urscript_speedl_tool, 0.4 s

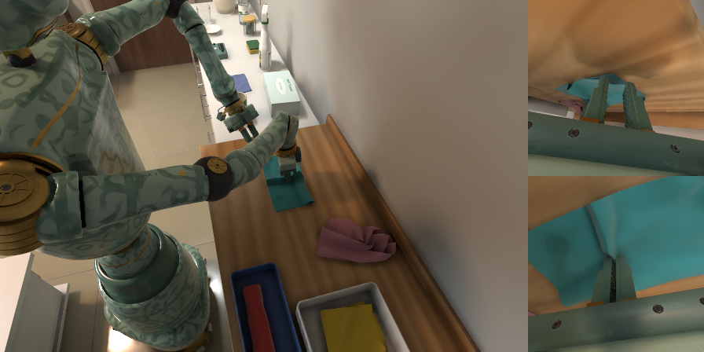R 68 742 621, 10 99 0, -9 1 100, 3. L -38 723 760, 48 75 -45, 68 1 74, 20. Base. Camera 767, -1 77 64, 100 1 0

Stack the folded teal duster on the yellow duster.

speedl(in_tool([-0.005, 0.000, -0.048, 0.00, 0.00, 0.00]), a=5) # right
rq_move(252) # right
speedl(in_tool([0.000, 0.000, 0.000, 0.00, 0.00, 0.00]), a=5) # left
rq_move(208) # left
set_base([0.000, 0.000, 0.000])
